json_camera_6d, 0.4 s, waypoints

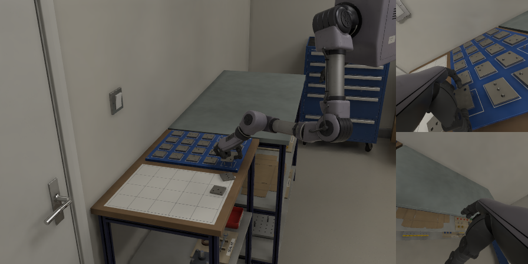R 697 -260 2104, 2 92 40, -68 -28 68, 96, tips 15 -12 123, 26 105 124, 5 106 125, -16 106 122, -40 102 103. L 126 112 1678, 6 85 53, 99 2 -16, 28, tips 14 -17 108, 24 -76 109, 5 -45 62, -12 -43 56, -28 -40 51. Base. Camera 809, -2 -92 -40
{"right": {"position": [0.697, -0.260, 2.104], "rotation": [-0.737, 0.284, -0.613, -0.675, -0.280, 0.683], "gripper": 0.096, "thumb": [0.015, -0.012, 0.123], "index": [0.026, 0.105, 0.124], "middle": [0.005, 0.106, 0.125], "ring": [-0.016, 0.106, 0.122], "little": [-0.040, 0.102, 0.103]}, "left": {"position": [0.126, 0.112, 1.678], "rotation": [0.143, -0.531, 0.835, 0.988, 0.022, -0.155], "gripper": 0.028, "thumb": [0.014, -0.017, 0.108], "index": [0.024, -0.076, 0.109], "middle": [0.005, -0.045, 0.062], "ring": [-0.012, -0.043, 0.056], "little": [-0.028, -0.040, 0.051]}, "base": [0.000, 0.000, 0.000]}

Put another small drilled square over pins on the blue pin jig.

{"right": {"position": [0.696, -0.259, 2.104], "rotation": [-0.737, 0.283, -0.613, -0.675, -0.280, 0.683], "gripper": 0.096, "thumb": [0.015, -0.012, 0.123], "index": [0.026, 0.105, 0.124], "middle": [0.005, 0.106, 0.125], "ring": [-0.016, 0.106, 0.122], "little": [-0.040, 0.102, 0.103]}, "left": {"position": [0.127, 0.114, 1.682], "rotation": [0.160, -0.531, 0.832, 0.985, 0.029, -0.171], "gripper": 0.012, "thumb": [0.016, -0.029, 0.105], "index": [0.023, -0.062, 0.105], "middle": [0.005, -0.045, 0.063], "ring": [-0.012, -0.043, 0.056], "little": [-0.027, -0.040, 0.051]}, "base": [0.000, 0.000, 0.000]}
